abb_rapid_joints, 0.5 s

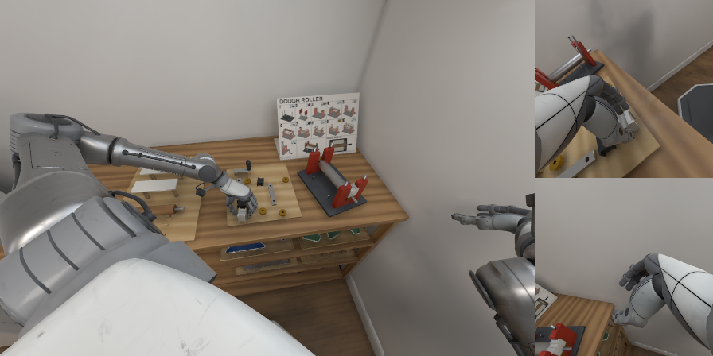R joints 27 35 -30 140 6 -101 111, 587 -186 308, 50 50 -70, 70 -71 -1, 50, tips 13 18 134, 25 84 135, 6 84 136, -11 84 132. L joints 7 87 -43 125 95 -31 -30, 392 371 50, -14 -10 -99, -56 83 0, 38, tips 14 -24 134, 25 -77 135, 7 -78 135, -12 -78 131. Torso joints 850. Base. Head 36 47. Camera 118 49 688, 55 40 -73, 59 -81 0
T_ROB_R: MoveAbsJ [26.9,35.3,-30.0,140.1,6.2,-101.1,110.8], vmax, fine, tool0;
T_ROB_R: g_MoveTo 49.7;
T_ROB_R: Set_thumb [13.2,17.9,133.8];
T_ROB_R: Set_index [25.1,83.7,135.5];
T_ROB_R: Set_middle [6.4,83.9,135.6];
T_ROB_R: Set_ring [-11.1,84.4,131.6];
T_ROB_L: MoveAbsJ [7.3,86.8,-42.9,124.7,95.0,-30.9,-30.3], vmax, fine, tool0;
T_ROB_L: g_MoveTo 37.9;
T_ROB_L: Set_thumb [14.1,-23.5,134.5];
T_ROB_L: Set_index [25.0,-77.3,135.1];
T_ROB_L: Set_middle [6.7,-77.9,135.4];
T_ROB_L: Set_ring [-11.6,-78.3,131.4];
Set_torso [850.0];
Set_base [0.0,0.0,0.0];
Set_head [36.1,46.9];

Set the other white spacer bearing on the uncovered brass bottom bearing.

T_ROB_R: g_MoveTo 49.5;
T_ROB_R: Set_thumb [13.4,17.8,133.8];
T_ROB_R: Set_index [25.3,83.2,135.5];
T_ROB_R: Set_middle [6.4,84.0,135.6];
T_ROB_R: Set_ring [-11.2,84.3,131.6];
T_ROB_L: MoveAbsJ [7.3,86.6,-43.0,124.5,95.0,-30.9,-30.5], vmax, fine, tool0;
T_ROB_L: g_MoveTo 11.6;
T_ROB_L: Set_thumb [15.9,-33.6,134.5];
T_ROB_L: Set_index [25.0,-69.3,135.2];
T_ROB_L: Set_middle [6.6,-68.0,135.5];
T_ROB_L: Set_ring [-11.6,-68.9,131.4];
Set_head [36.0,46.9];
